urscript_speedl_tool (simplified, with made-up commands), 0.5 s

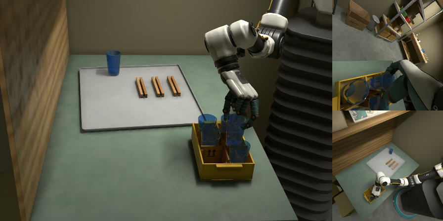R 224 629 1062, -16 97 -20, 76 -1 -65, 46, tips 15 15 124, 24 76 125, 6 76 125, -10 43 56, -22 42 51. Base. Camera 756, 2 50 87, 100 -4 0

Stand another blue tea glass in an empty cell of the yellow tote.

speedl(in_tool([0.018, -0.001, 0.065, 0.00, 0.00, 0.00]), a=5)
rq_move(171)
set_thumb([0.000, 0.000, 0.000])
set_index([0.000, 0.000, 0.000])
set_middle([0.000, 0.000, 0.000])
set_ring([0.000, 0.000, 0.000])
set_little([0.000, 0.000, 0.000])
set_base([0.000, 0.000, 0.000])
